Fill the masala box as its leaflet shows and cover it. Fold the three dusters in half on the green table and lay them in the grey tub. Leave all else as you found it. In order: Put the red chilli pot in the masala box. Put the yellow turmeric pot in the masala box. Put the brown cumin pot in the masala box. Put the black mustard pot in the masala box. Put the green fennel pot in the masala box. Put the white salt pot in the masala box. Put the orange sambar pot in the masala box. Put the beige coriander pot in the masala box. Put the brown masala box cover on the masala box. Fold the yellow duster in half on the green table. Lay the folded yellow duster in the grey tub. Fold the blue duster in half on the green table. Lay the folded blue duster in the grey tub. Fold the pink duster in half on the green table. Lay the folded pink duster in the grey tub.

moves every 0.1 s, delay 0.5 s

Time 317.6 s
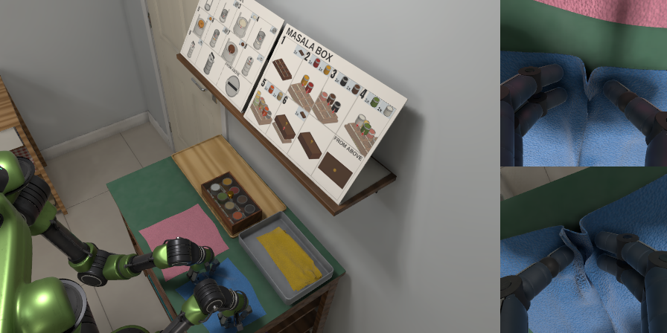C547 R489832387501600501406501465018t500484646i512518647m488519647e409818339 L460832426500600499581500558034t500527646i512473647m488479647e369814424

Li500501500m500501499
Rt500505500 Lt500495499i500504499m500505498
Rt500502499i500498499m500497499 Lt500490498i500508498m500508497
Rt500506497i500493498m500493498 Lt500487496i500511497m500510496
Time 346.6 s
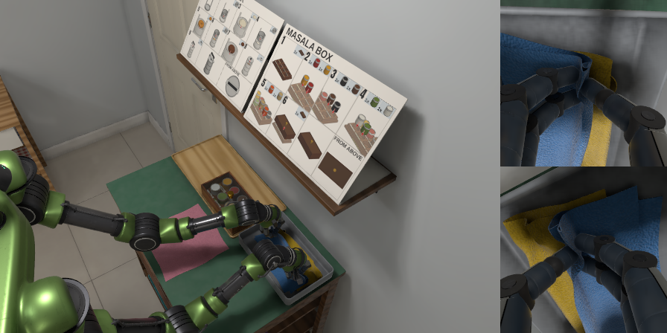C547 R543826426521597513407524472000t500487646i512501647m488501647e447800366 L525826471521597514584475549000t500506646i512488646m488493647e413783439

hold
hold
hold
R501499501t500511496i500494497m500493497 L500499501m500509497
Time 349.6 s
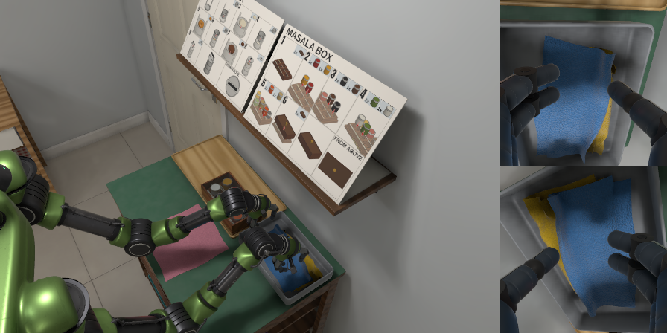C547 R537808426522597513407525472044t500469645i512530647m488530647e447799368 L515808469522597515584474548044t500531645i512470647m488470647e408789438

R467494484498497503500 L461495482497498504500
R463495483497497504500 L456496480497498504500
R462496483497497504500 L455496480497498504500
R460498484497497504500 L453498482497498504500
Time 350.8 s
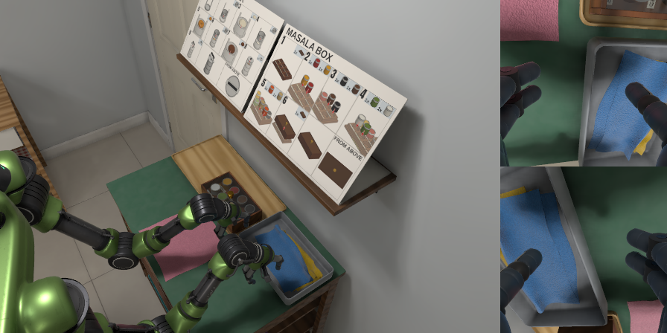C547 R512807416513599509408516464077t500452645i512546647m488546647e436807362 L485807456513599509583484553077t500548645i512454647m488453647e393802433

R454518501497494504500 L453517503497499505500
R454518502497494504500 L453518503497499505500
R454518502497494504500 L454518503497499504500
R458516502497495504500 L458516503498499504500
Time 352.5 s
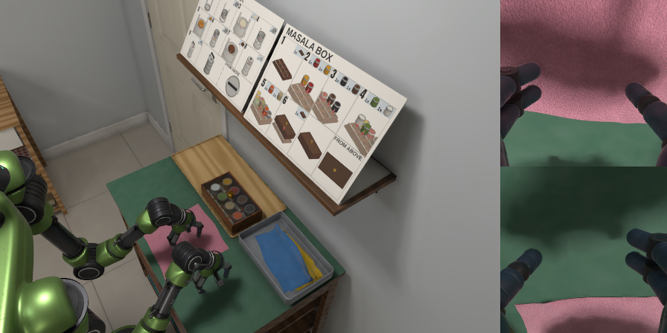C547 R470822416500600500416500446077t500452645i512546647m488546647e413816350 L442822457500600499583501556077t500548645i512454647m488453647e359816431

B500546500
B500555500
B500557499
B500551499
B500541500
B500526500
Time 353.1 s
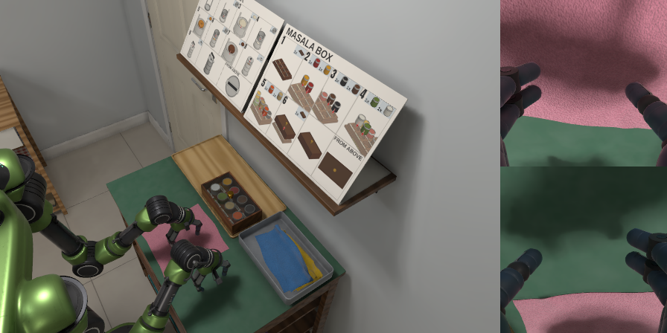C547 R467822419499600501416500446077t500452645i512546647m488546647e409816354 L440822461499600500583501556077t500548645i512454647m488453647e356816436

hold
hold
hold
hold
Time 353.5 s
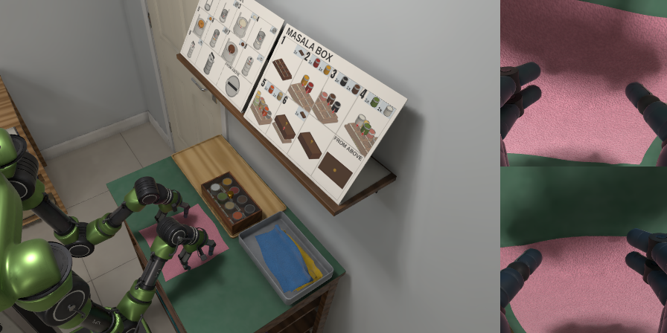C547 R453822440500600500416500446077t500452645i512546647m488546647e397816373 L426822482500600499583501556077t500548645i512454647m488453647e344816455

hold
hold
hold
hold
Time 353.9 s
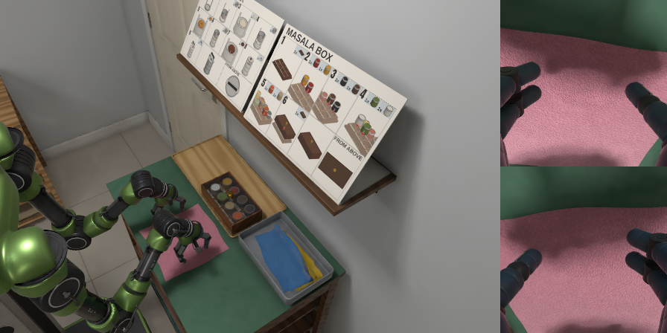C547 R450822445500600500416500447077t500452645i512546647m488546647e393816379 L423822487500600499583501556077t500548645i512454647m488453647e340816460

hold
R498506500 L500506500501501500500
R496513502 L500513502501502500500
R496519502 L499519502
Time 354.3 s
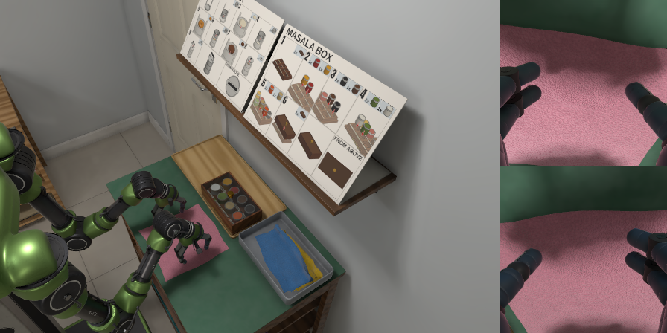C547 R450822445500600500416500446077t500452645i512546647m488546647e393816379 L423822487500600499583501556077t500548645i512454647m488453647e340816460

R497521501 L499521501
R499519500 L499519500500501500500
R499515499 L500516500
R499512499 L499512500
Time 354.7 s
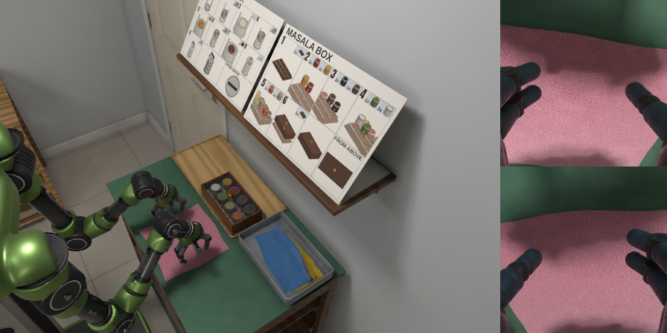C547 R450822445500600500416500446077t500452645i512546647m488546647e393816379 L423822486500600499583501556077t500548645i512454647m488453647e340816460

R499509499 L499509500
R499506500 L499506500
R499504500 L499504500
R500503500 L500503499
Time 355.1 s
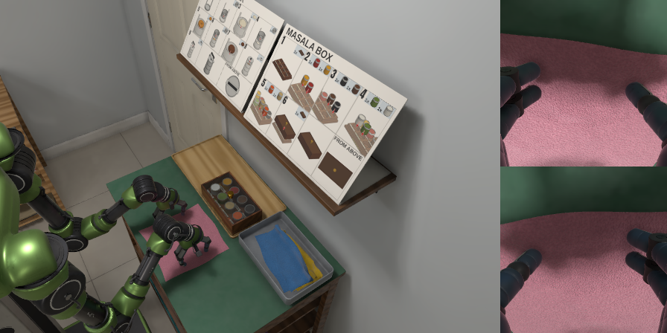C547 R449829445500600500416500446077t500452645i512546647m488546647e391817376 L423828487499600500584501554077t500548645i512454647m488453647e337817459

R500503500 L500502499
L500502499
Li500499500
hold
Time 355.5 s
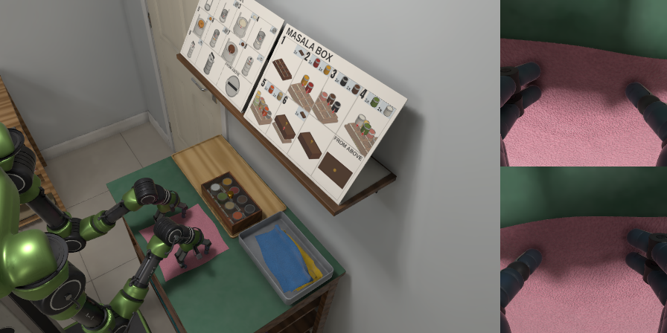C547 R449832445500600500416500447077t500452645i512546647m488546647e390817374 L423832487499600500584501554077t500548645i512454647m488453647e335817459

hold
R499503499500500500500t500499500
R499503499499500501500 L499502500500500501500
Lt500501500
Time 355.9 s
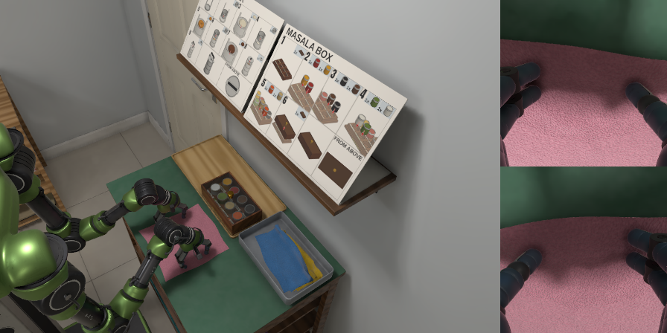C547 R449832445500600500416500446077t500452645i512547646m488547647e390817374 L423832487499600500584501554077t500548645i512454647m488453647e335817459

Ri500501501
Rm500501500 Li500499500
hold
Rt500499501i500501500
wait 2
R499503500500500500500t500504500i500496500m500495500 Lt500495500i500505500m500505500
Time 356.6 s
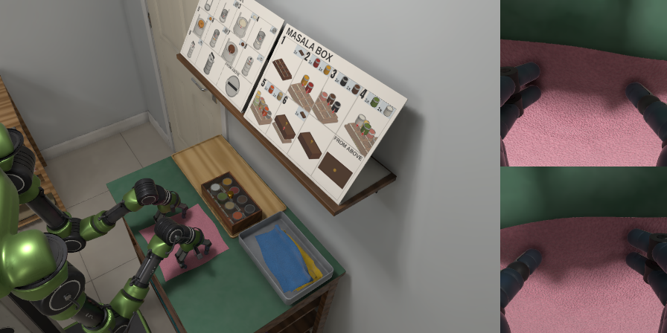C547 R449832445499600499416499446077t500452645i512547647m488547647e390817375 L423833487498600500584501554078t500548645i512453647m488453647e335817459

Ri500495500 L500503499
Li500505500
Rt500505500i500495500m500495500 Lt500495500i500505500m500505500
Rm500495500 Lt500494500i500505500
Rm500495500 L499502499499500500500t500499500i500505500
Rt500505500i500495500m500495500 Li500505500m500505500
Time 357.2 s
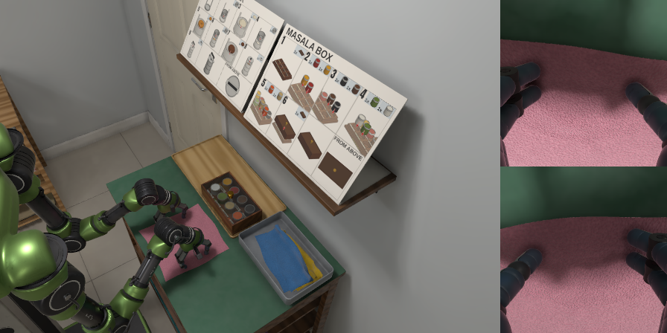C547 R449832445499600499416499446076t500453646i512546647m488546647e390817375 L423833487498600500584501554077t500547645i512454647m488454647e335817459

Li500505500m500505500
Rt500505500i500495500m500499500 Li500505500m500505500
Rt500502500i500498500m500498500 Li500505500m500505500
Rt500507499i500494500m500494500 Li500505500m500505500
Rt500513499i500490500m500490500 Li500505500m500505500
Rt500515498i500488499m500488499 Li500505500m500505500
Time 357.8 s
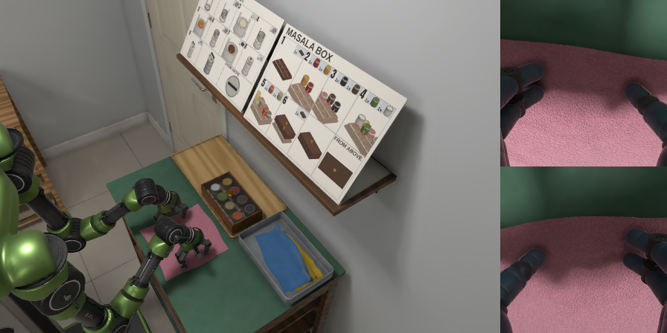C547 R449832445499600499416499446072t500456646i512545646m488544646e390817375 L423833487498600499584502554074t500547645i512457646m488456646e335817459

Rt500513498i500487499m500486499 Li500501500m500505500
Rt500510498i500486499m500485499 Lm500501500
Rt500508499i500487499m500486499 Lt500494500i500504500m500504500
Rt500507499i500489499m500486498 L500502499t500488500i500508500m500508500
Rt500507499i500491499m500485498 Lt500484499i500512499m500511499
Rt500506499i500493499m500486498 Lt500485499i500512499m500512499
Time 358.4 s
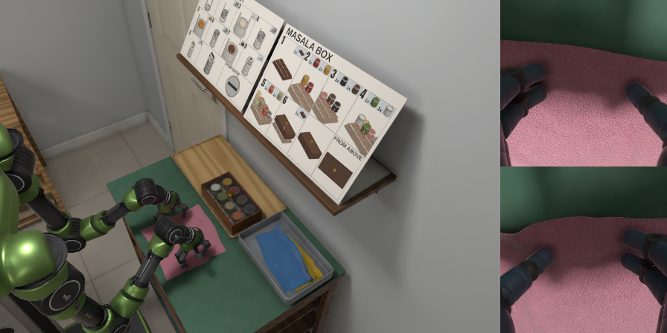C547 R449833445499600499416498446058t500466645i512541646m488541646e390817375 L423833487498600499584502554072t500547645i512459646m488459647e335817459

R500501500t500506499i500493499m500489499 Lt500486498i500512498m500512498
Rt500505499i500491499m500493499 L499502499t500488499i500511499m500512499
Rt500505500i500491500m500495500 Lt500489499i500510499m500511499
Rt500504500i500491499m500496500 Lt500491499i500509499m500510499
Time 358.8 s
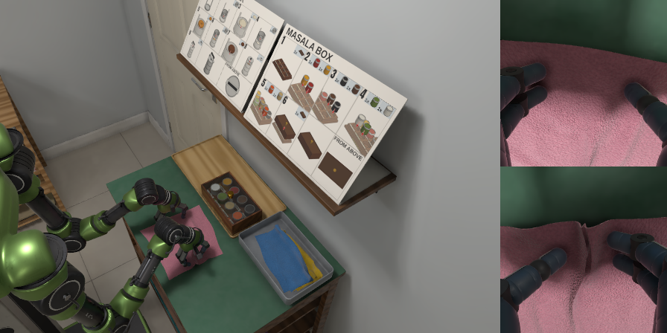C547 R449833445498600499416498446036t500477643i512527645m488532646e390817375 L423833487498600499584502554068t500545645i512459646m488459647e335817459

Rt500497504i500504502m500501503 Lt500491498i500508499m500510498
Rt500497504m500501503 Lt500492498i500507499m500510498
Rt500498503m500499502 Lt500494499i500506500m500510499
Rt500502501m500497501 Lt500495499i500506499m500508499
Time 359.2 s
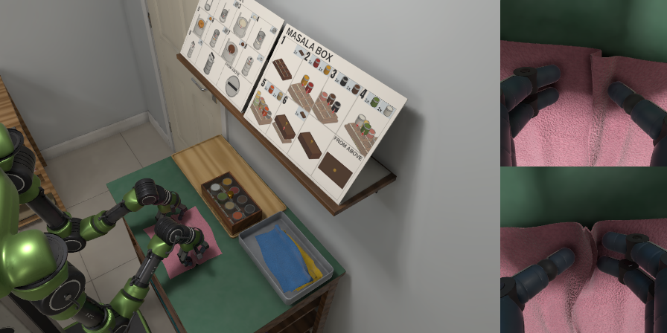C547 R449833445499600499416498446020t500484642i512524645m488518644e390817375 L423833487499600499584502554040t500529644i512473645m488471645e335817459

R499500500t500503501i500503501m500496501 Lt500496500i500506500m500507500
R500500500t500504500m500495500 L500500500t500496500i500506499m500507499
Rt500505500m500495500 Lt500497500i500505500
Rt500505500m500498499 Lt500496500i500505500m500507499
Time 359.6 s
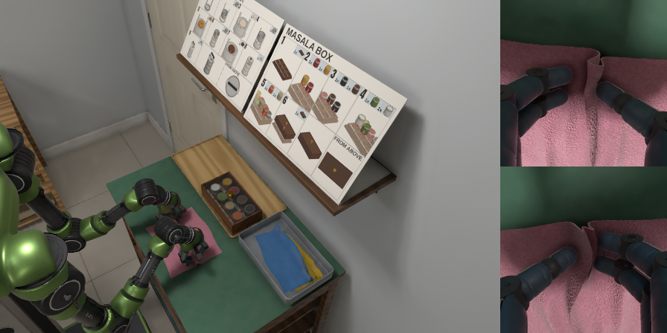C547 R449833446499600499416499446017t500485644i512521645m488516646e390817375 L423833487498600499584502554021t500519642i512482644m488480644e335817459

Rt500505500 Lt500496499
Rt500505500 Lt500496499i500504499m500505499
Rt500505500 Lt500496499i500504499m500505499
Rt500506500
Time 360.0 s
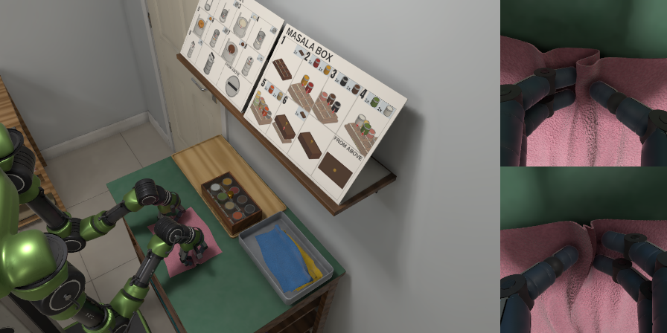C547 R449832446499600499416499446016t500487646i512525646m488515647e390817375 L423833487498600499584502554009t500513642i512488644m488486644e335817459

Rt500503499i500499500 Lt500496499m500504499
Rt500506497i500494499m500495499 Li500503499
Rt500510494i500490497m500491497 Lm500504499
Rt500512494i500488497m500490497 Lt500496499
